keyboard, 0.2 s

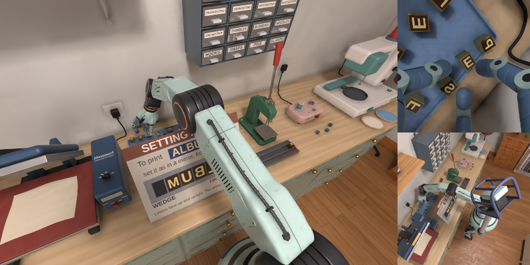R -272 643 595, -41 91 -8, -63 -21 75, 31, tips 0 -23 146, 20 12 147, -21 12 147. Base. Head -25 47. Camera 1569, 0 74 68, 100 0 0

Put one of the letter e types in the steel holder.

> a4 f5 s1 x1
